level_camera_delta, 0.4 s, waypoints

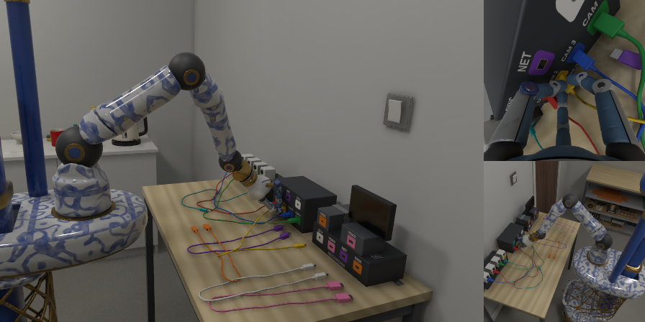R 144 504 1226, 66 70 26, -65 71 -27, 6, tips 0 -3 141, 15 4 145, -14 4 145. Base. Camera 547, 1 27 96, 100 -4 0

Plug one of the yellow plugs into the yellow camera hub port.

R498501499500500500514t500486503i507507501m493506501 B500500500
